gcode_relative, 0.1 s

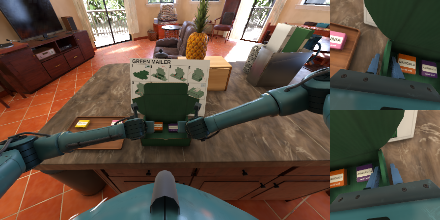R 500 -111 36, 66 -1 -75, -1 -100 1, 30. L 504 101 34, 67 0 -74, 1 -100 0, 30. Base. Head 0 43. Camera 112 0 509, 73 0 -68, 0 -100 0

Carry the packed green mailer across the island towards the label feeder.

T1 G91 G1 X0.0 Y0.6 Z-1.1
T2 G91 G1 X-0.5 Y-0.1 Z-1.1
